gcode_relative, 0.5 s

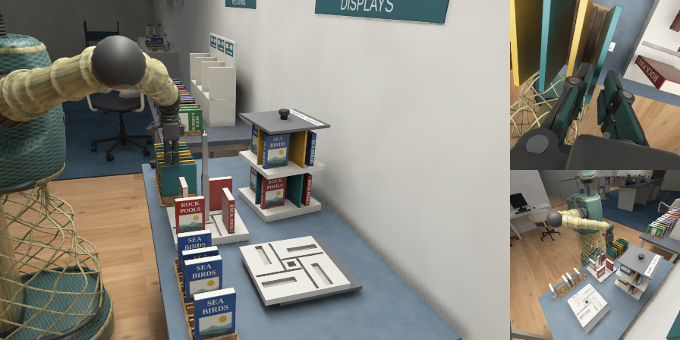R 546 -216 188, 0 1 -100, -9 -100 -1, 21. Base. Camera 275 -1562 725, 38 84 -39, 92 -40 4

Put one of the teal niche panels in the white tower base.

G91 G1 X-0.4 Y0.5 Z-33.7 A0.0 B0.0 C0.3 S20.8
